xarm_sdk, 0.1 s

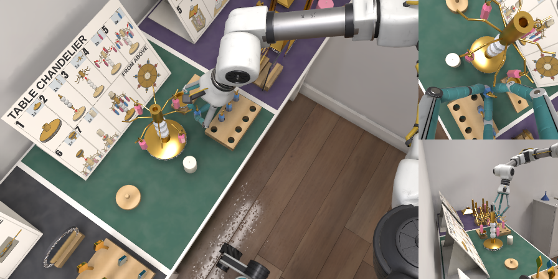R 471 -371 172, 29 11 -95, 53 -84 6, 13, tips 0 -13 199, 11 6 199, -11 7 199. Base. Camera 227 -51 1078, 19 -28 -94, -84 -54 -1
arm.set_servo_cartesian([471.4, -370.6, 171.5, 176.4, -17.5, 33.5])
arm.set_gripper_position(62)
arm.move_thumb(0.0, -12.9, 198.9)
arm.move_index(11.1, 6.1, 199.1)
arm.move_middle(-11.1, 6.5, 199.0)
base.move(0.0, 0.0, 0.0)

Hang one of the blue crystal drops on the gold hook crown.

arm.set_servo_cartesian([471.3, -370.4, 171.3, 176.4, -17.5, 33.5])
arm.set_gripper_position(0)
arm.move_thumb(0.0, -4.0, 196.1)
arm.move_index(-0.9, -1.9, 194.1)
arm.move_middle(1.9, 0.5, 194.0)
